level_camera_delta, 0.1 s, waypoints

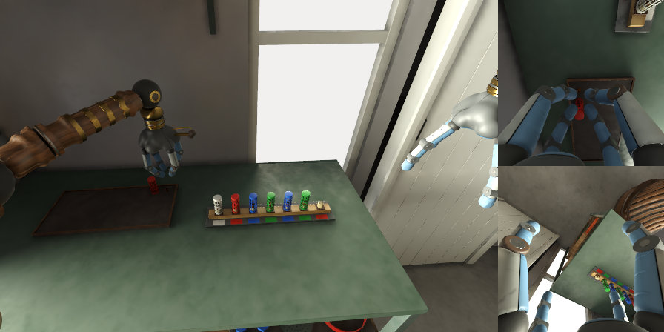R 497 353 456, 0 100 0, -99 0 10, 195, tips 0 -110 179, 109 0 179, 0 109 179, -109 0 179. L -297 542 688, 0 100 0, 76 -1 -66, 27, tips 0 23 178, 24 0 179, 0 -24 179, -24 0 179. Base. Camera 666, 0 61 79, 100 0 0

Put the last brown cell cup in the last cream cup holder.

R501502500t500500500m500500500r500500500 L476506505500500500501t500500500i499500499m500500500r500500500 B499500500
